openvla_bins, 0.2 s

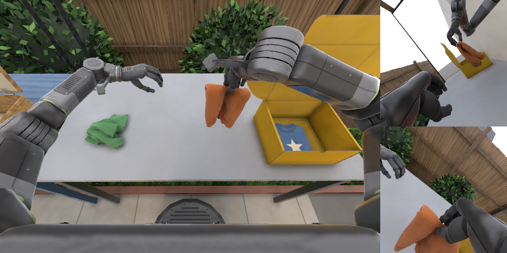R 121 -124 478, -1 45 89, -4 -89 45, 1, tips 15 33 124, 22 49 125, 2 49 126, -13 47 122, -27 49 109. L -144 -167 637, 62 38 69, -77 45 45, 33, tips 15 -23 124, 21 -71 125, 4 -71 125, -12 -72 121, -28 -74 109. Base. Head 0 54. Camera 631, 0 -57 -82

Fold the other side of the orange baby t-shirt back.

128 128 128 128 128 128 0 128 128 128 128 128 128 128 128 128 128 128 128 128 128 128 140 120 132 130 138 130 88 128 128 128 128 128 128 128 128 128 128 128 128 128 128 128 128 128 128 128 128
